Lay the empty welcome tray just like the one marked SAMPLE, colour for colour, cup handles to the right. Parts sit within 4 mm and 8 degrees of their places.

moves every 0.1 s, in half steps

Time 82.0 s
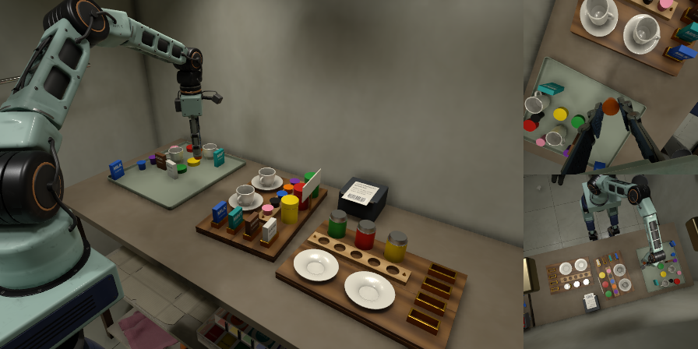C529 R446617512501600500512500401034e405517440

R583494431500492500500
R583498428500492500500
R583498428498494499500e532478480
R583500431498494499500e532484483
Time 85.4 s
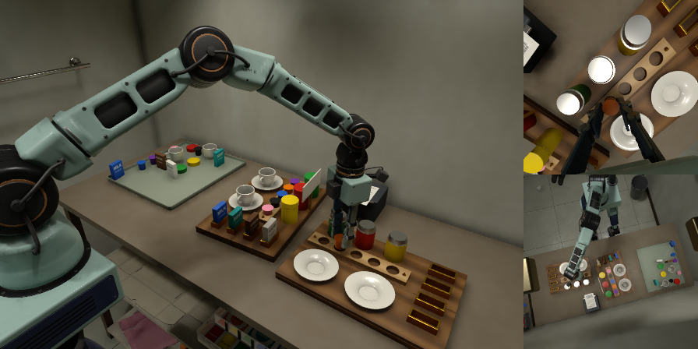C529 R546641426501600499539499408034e470528411

R500518500
R500510500
hold
hold
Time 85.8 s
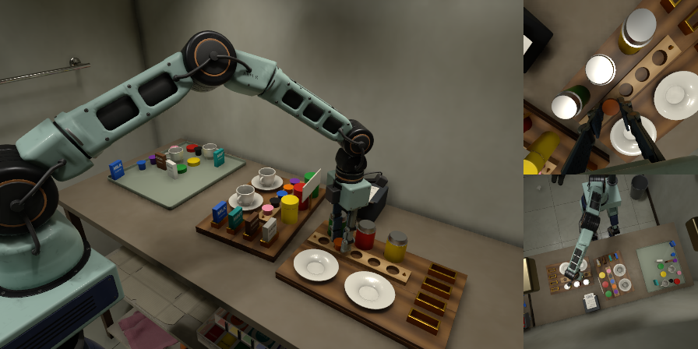C529 R546644427501600499539499408034e471530411

R500500500500498500508
hold
R500500500500500500500
hold
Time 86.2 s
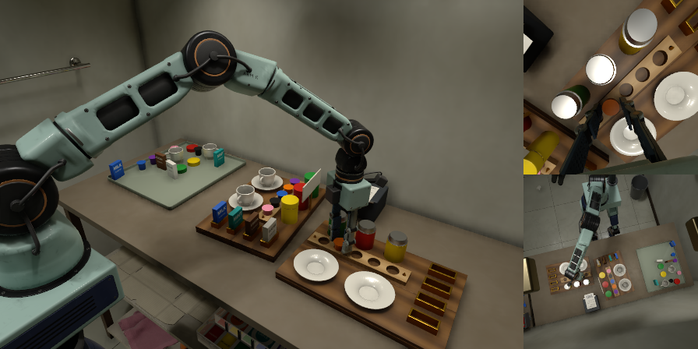C529 R546644427501600499540499408042e471530411

hold
R500496500
R500490500
R500476500
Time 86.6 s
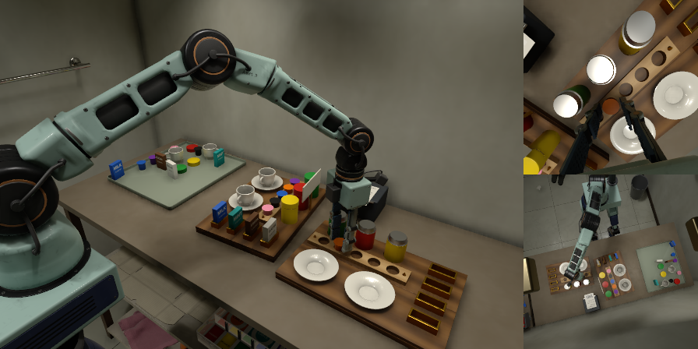C529 R546643427501600499540499408042e471529411

R497460500
R492436506e475462502
R484416513501498498516e465448505
R468412526501498496500
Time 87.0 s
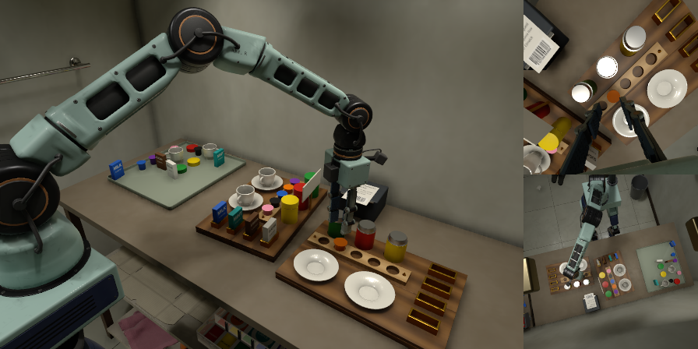C529 R545630428501600500540499408042e466521411

R452418536504496493500
R435442550505494491500
R425464560503494490500
R417486566505494488500
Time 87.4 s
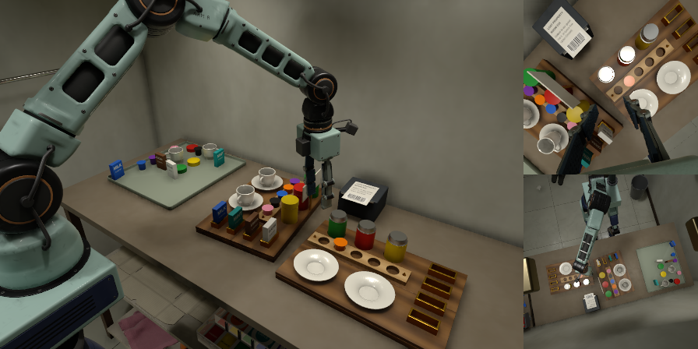C529 R530616440510599503544499410058e451506413

R416496568506494489500
R415500565506494489500
R417502566506494489500
R416502568506492489500
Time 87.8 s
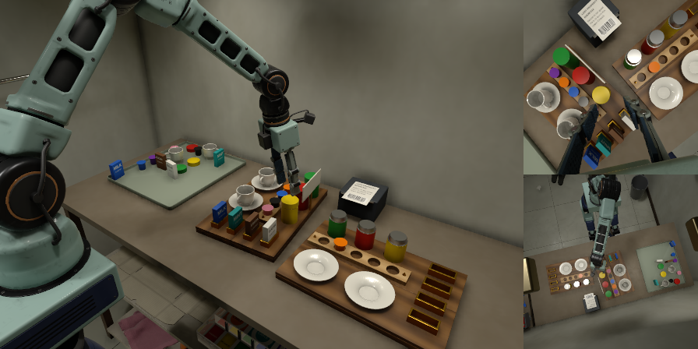C529 R511616455519598509548499412058e435498415

R417500566507492488500
R417500566507494488500e429486514
R414500567506494489500
R416500568506494489500
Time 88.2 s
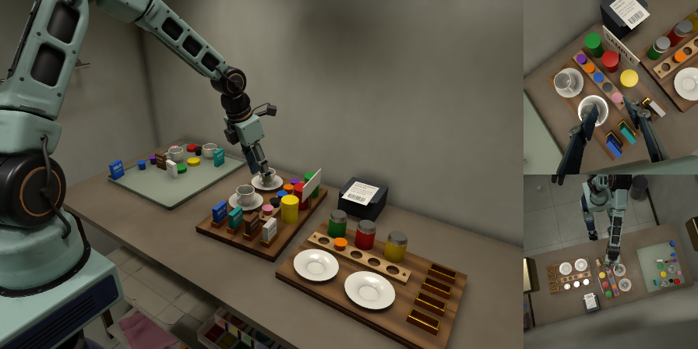C529 R493616470527595515552499415058e420494418

R418500565507494488500
R417502566509494489500
R417500566509492489500
R417502566507492488500
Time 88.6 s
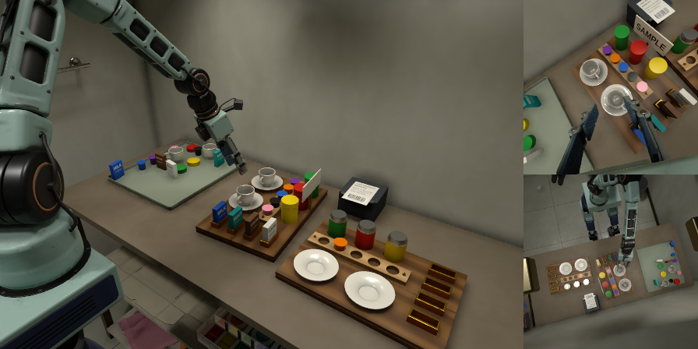C529 R475616485534591523557499418058e405494421

R416500568507494488500
R414500569509494489500
R418500565509494489500
R418500568509492489500
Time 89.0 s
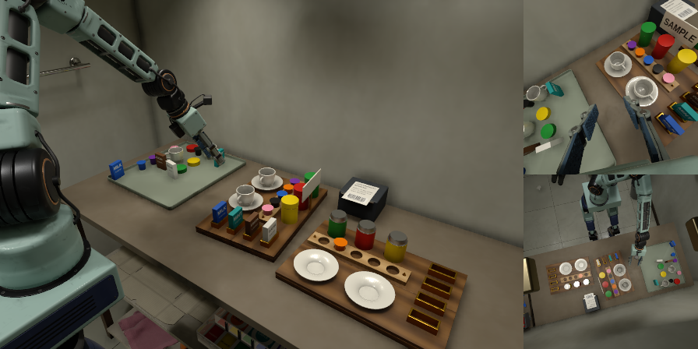C529 R456616500541586530560499420058e388499424

R416500568509492489500
R418500568509494489500
R416500568509494489500
R417500566509494489500
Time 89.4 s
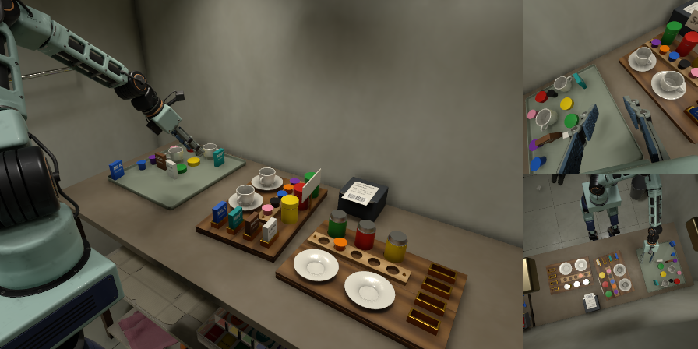C529 R438616515546581538564499423058e370508426

R418500568509494489500
R418504568510492488500
R418510568512492489500e429572501
R424528561510494490500
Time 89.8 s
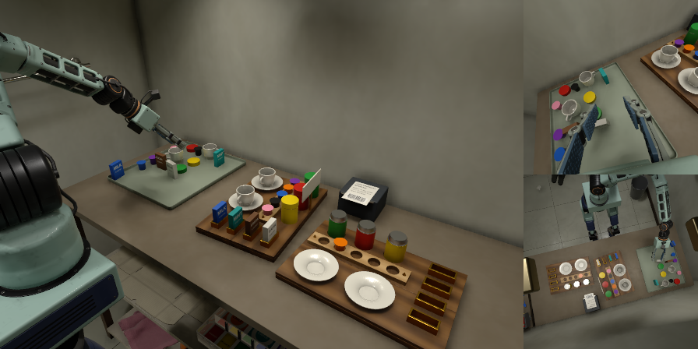C529 R420617530550574546568499427058e354522426

R433550553509494492500
R457568537507496495500
R479568519
R495554506501498498500
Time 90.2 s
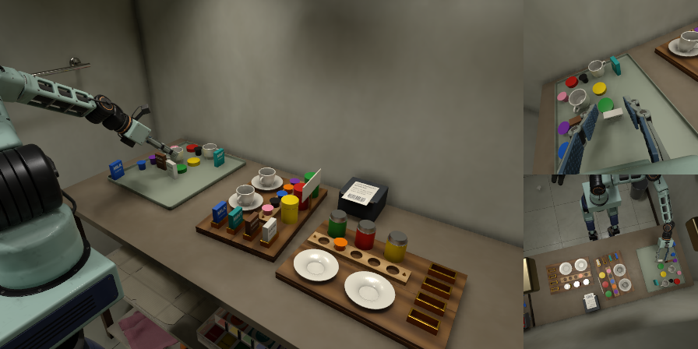C529 R411631536552570549569499428058e347539429

R500536500
R498518499
hold
R500500500
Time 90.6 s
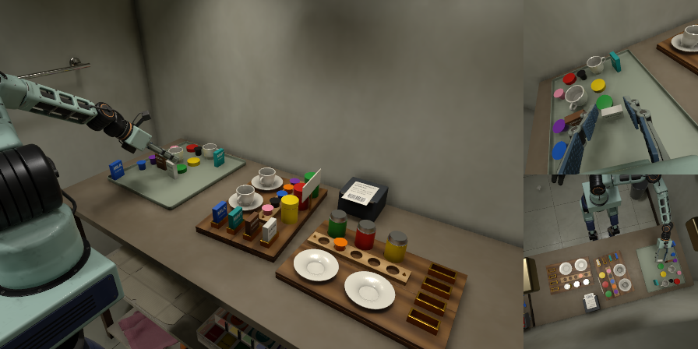C529 R411635536551570550570499429058e346543430

hold
hold
hold
R499510502
R497522503
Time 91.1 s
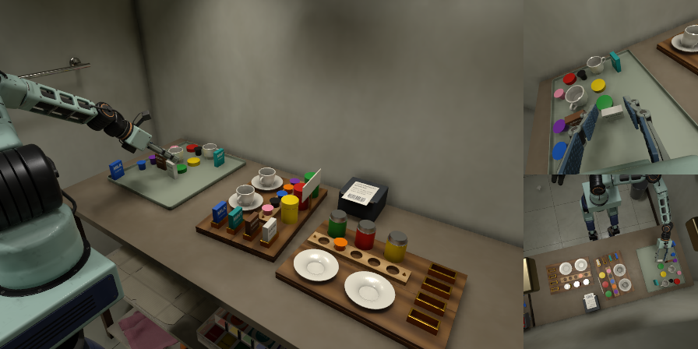C529 R411635536551570550570499429058e346543430

R499532502
R500532500
R500526500
R500516500
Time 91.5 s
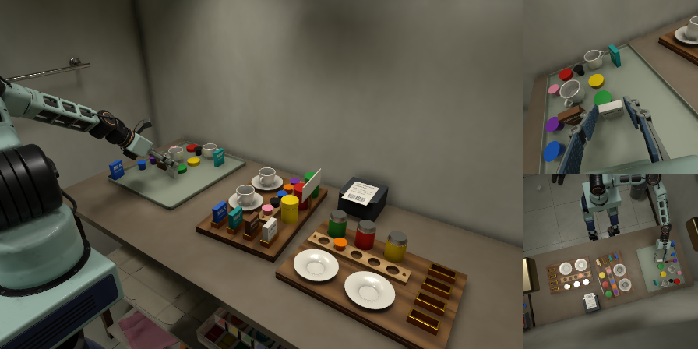C529 R411642537551570549570499429058e346548431

R500508500
hold
hold
R500500500500500500487
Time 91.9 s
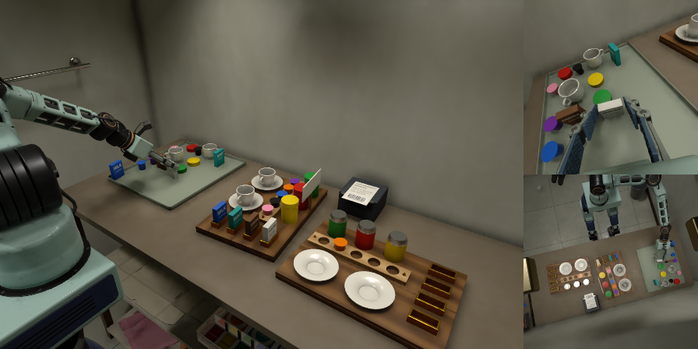C529 R411643537551570550570499429058e346549432

hold
hold
hold
hold
hold
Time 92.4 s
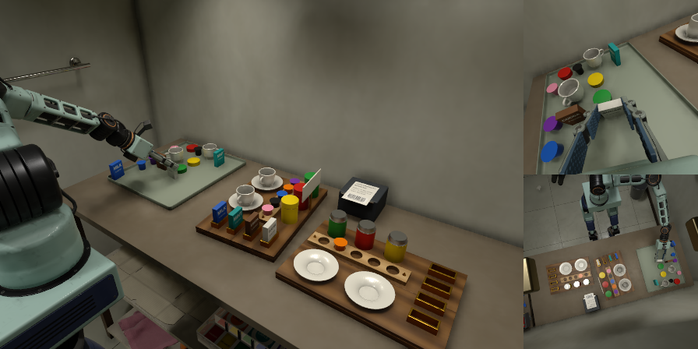C529 R411643536551570549570499429047e346549431

R500490500
R500474500
R500450500
R501432498
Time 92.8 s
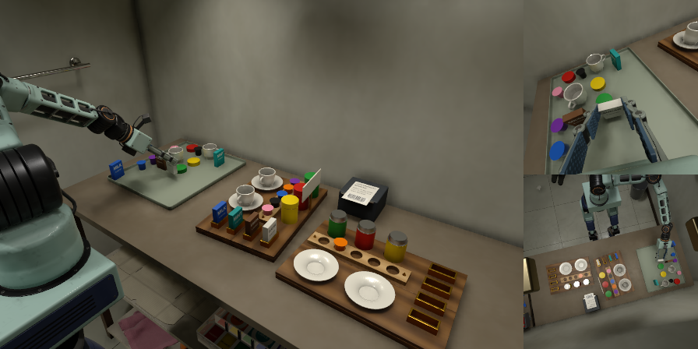C529 R411635537551570550570499429047e346544431

R504412495
R509400492500498500500
R521398484
R537402474
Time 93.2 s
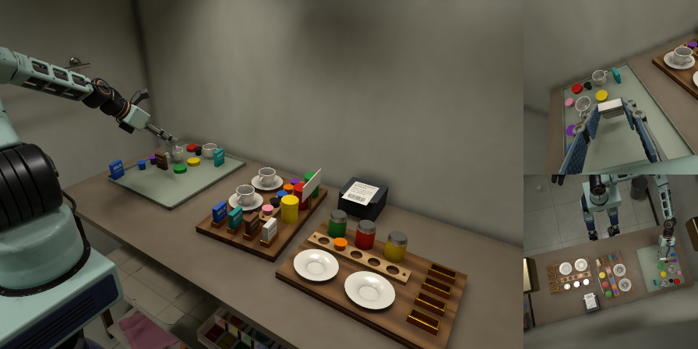C529 R414614534551570550571499429047e348528426

R552418462
R564432454500500500500
R574450447500498500500
R582466441
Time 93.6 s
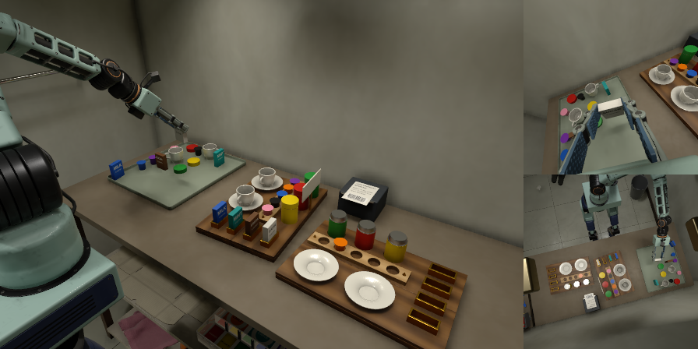C529 R429600523550570551572500430047e356511419

R586482439
R586492439500498500500
R588498438
R590500434498498499500
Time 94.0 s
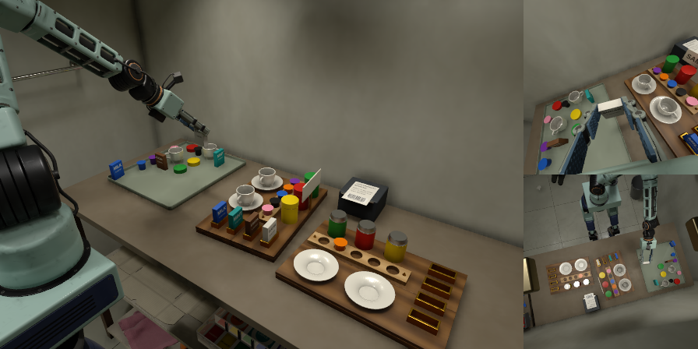C529 R448598510549570552572500431047e370498416

R588500438
R586500439
R589500436499500502500
R588500438499498502500
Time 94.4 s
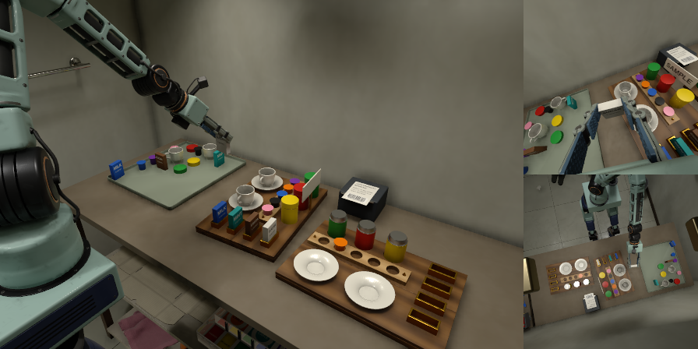C529 R467599496549570552573499432047e388489412

R591498437
R588498438500498500500
R588498438500498500500
R591498437500498500500
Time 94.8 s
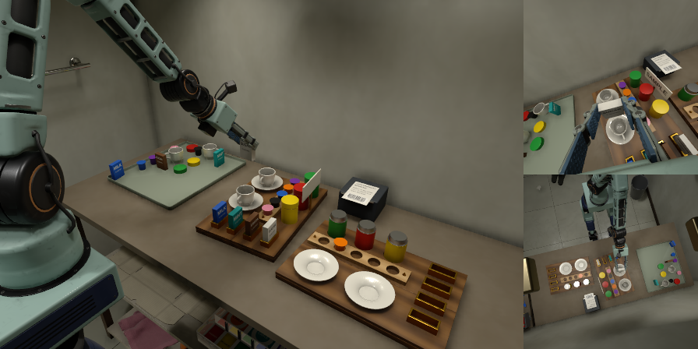C529 R487598482548570552574499433047e409484405

R591500437500498500500
R589500436
R589498436500498500500
R593498434
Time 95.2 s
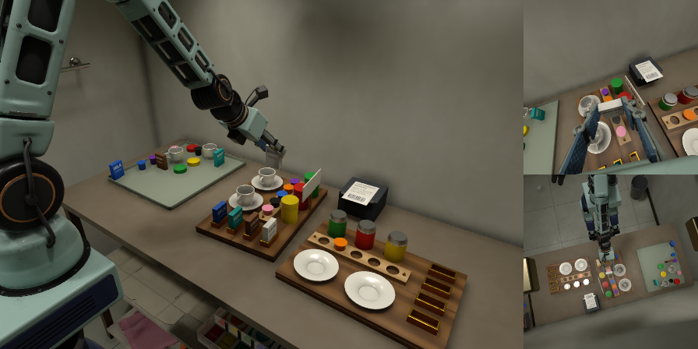C529 R506598468547570553576499435047e427482394

R593500434
R592500436500498500500
R589500436
R588500438498498499500e568520429
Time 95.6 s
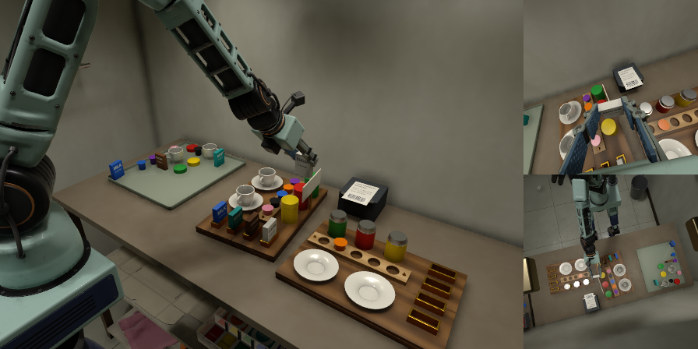C529 R523599456546571554576500435047e443485381

R580500444e559522432
R576498446e549522444
R576496446501498498500e533518473
R583498444e525518498
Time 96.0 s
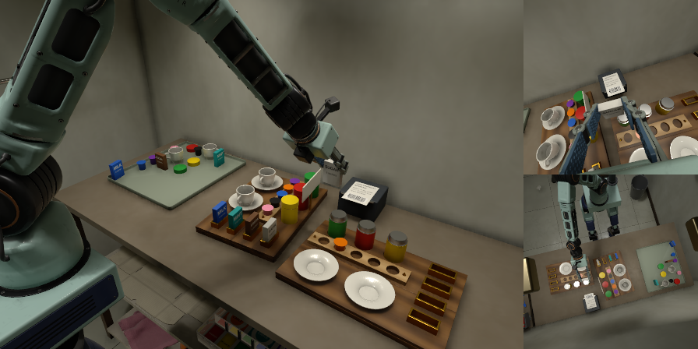C529 R540598444546570554577499436047e454489370

R586500439500498500500e527522504
R588500438e533526501
R589498436e538530498
R591498437501498498500e544536494
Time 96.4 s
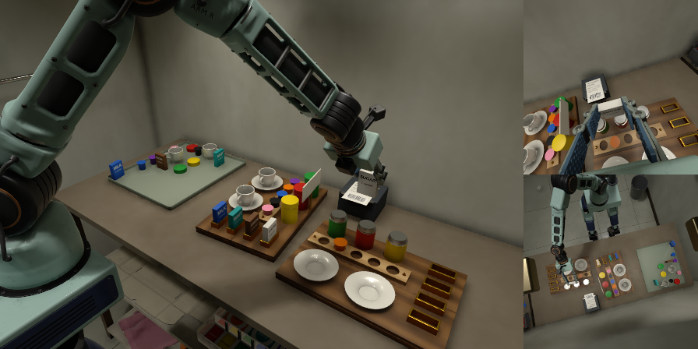C529 R561599429545571555578499437047e461495370

R591500437e546542491
R592502436e547546490
R589506439498500499500e551554488
R589516439
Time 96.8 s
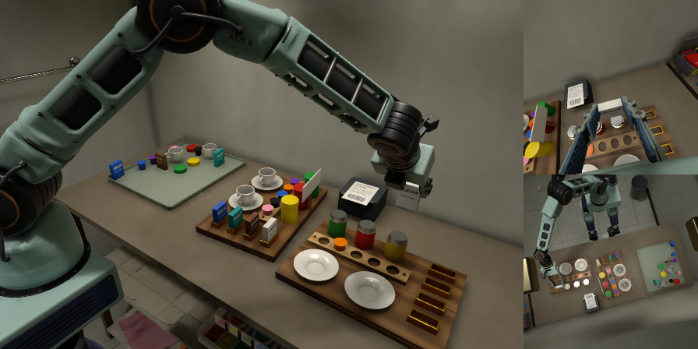C529 R580600415544571555579499439047e471505368

R585532441501498498500
R579548446
R569566454
R555582465
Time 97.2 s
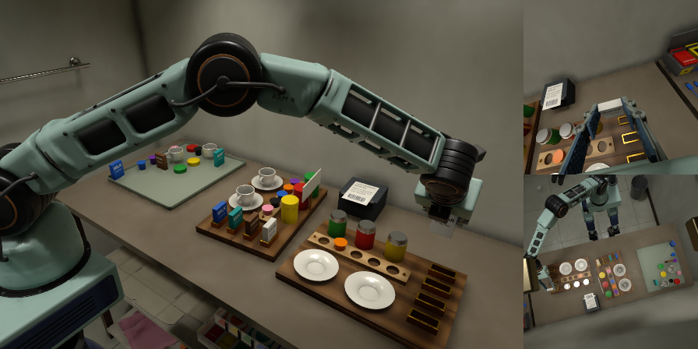C529 R596612404542571556580500440047e484524365

R539578475
R519542490
R506508499
R502496501498500499500
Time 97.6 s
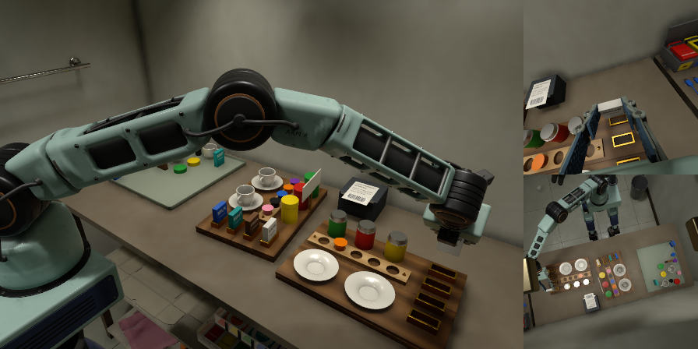C529 R599620401543571556580499440047e488535363

hold
hold
R503532497e508522491
R507562495e515546489
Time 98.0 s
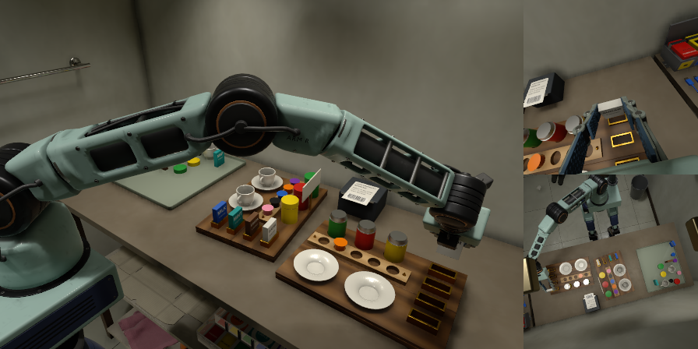C529 R600625401543571556580499440047e489537363

R508562496e512546492
R504536498
R501514498
hold
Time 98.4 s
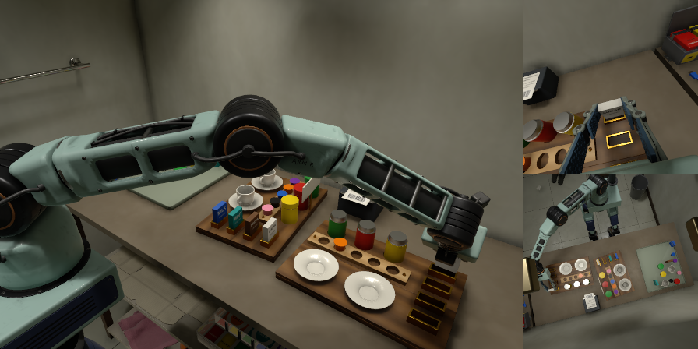C529 R601632401543571556580499440047e491544362

hold
hold
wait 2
R497508503
R496518505
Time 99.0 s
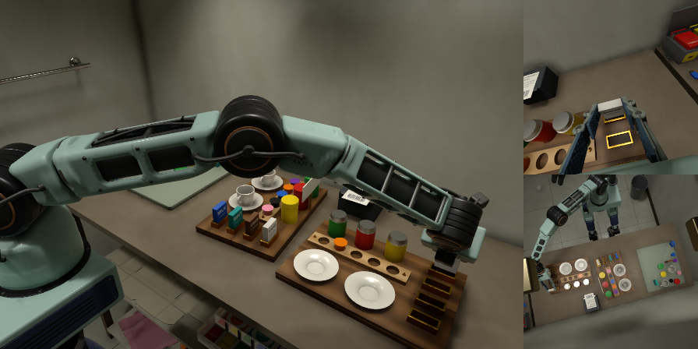C529 R600633401543571556580499440047e491544362

R497528503
R500530500
R498524499
R500514500
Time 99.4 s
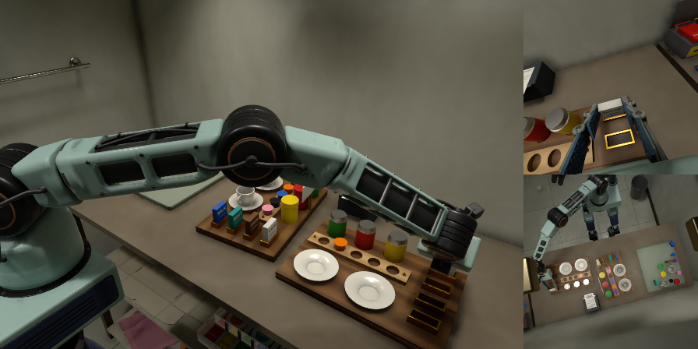C529 R600638401543571556580499440047e492548362

hold
hold
hold
R500500500500500503508
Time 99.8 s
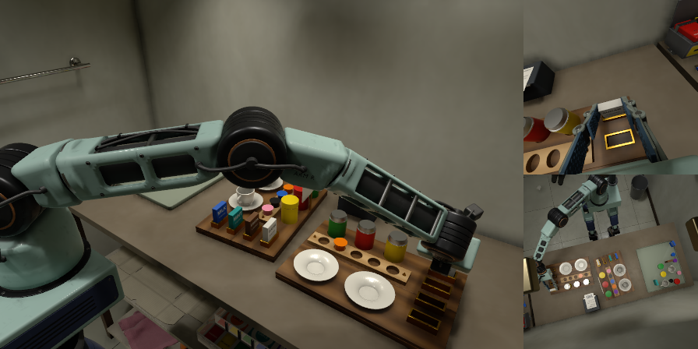C529 R600639401543571556580499440047e492548362

hold
R500500500500500500500
hold
hold
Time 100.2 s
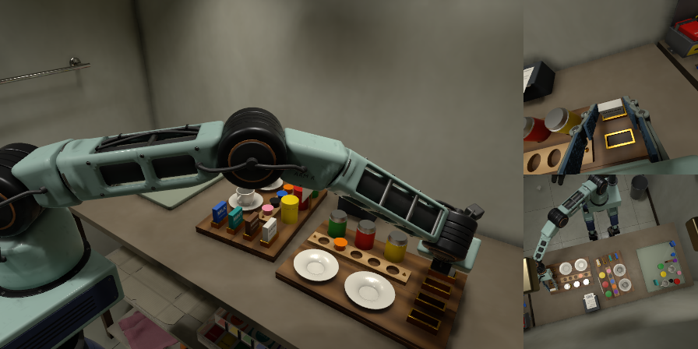C529 R600639401542571556580500440055e492549362

R500496500
R500492500
R500484500
R500478500
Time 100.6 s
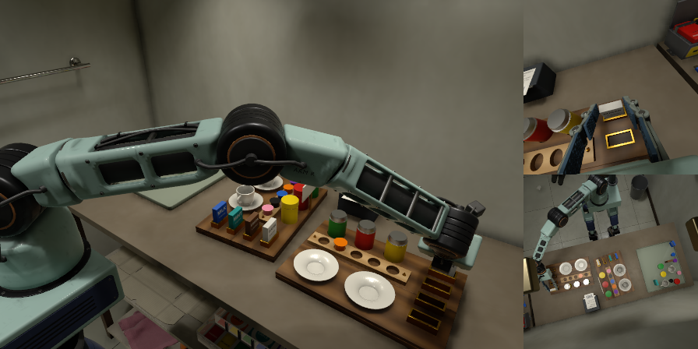C529 R600637401543571556580500440055e492547362

R500468500
R500456500
R499442502
R500430500
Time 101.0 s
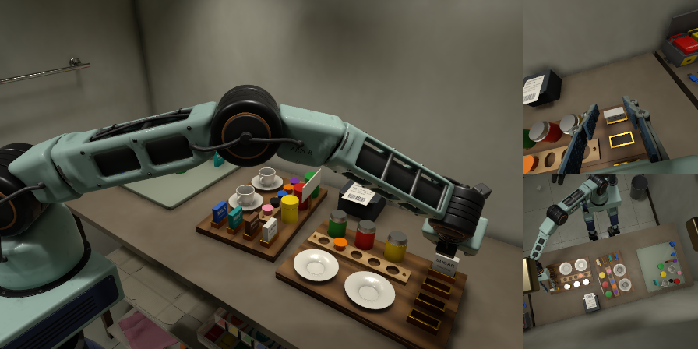C529 R600626401543571556580499440055e490541363

R500428500e487458500
R499430502e487460497
R500430500
R500438500
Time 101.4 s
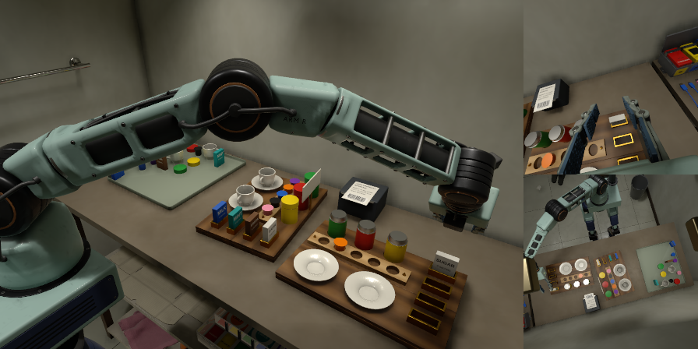C529 R600610401543571556580499440055e487532363

R500450503
R499462502
R499478502
hold
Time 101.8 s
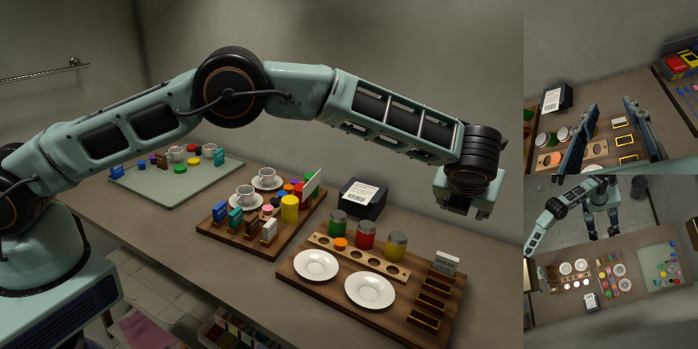C529 R600603402543571556580500440055e486528364

hold
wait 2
R502500504501500498500
R502496517503500497500
R502492535505502497500
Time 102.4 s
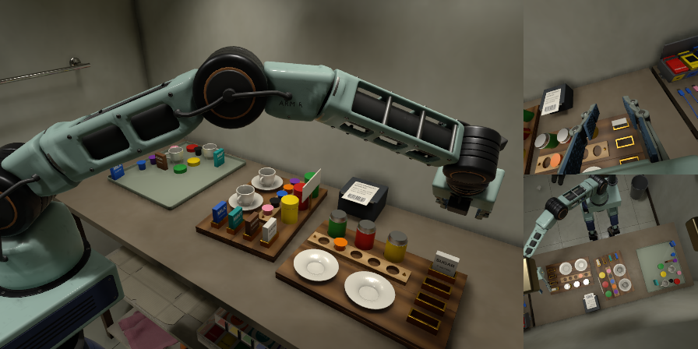C529 R600603403543570556580499440055e486528365

R503488557507502495500
R503486572508504494500e496490533
R501482587512506492500e489484545
R498480597513508490500e486482548
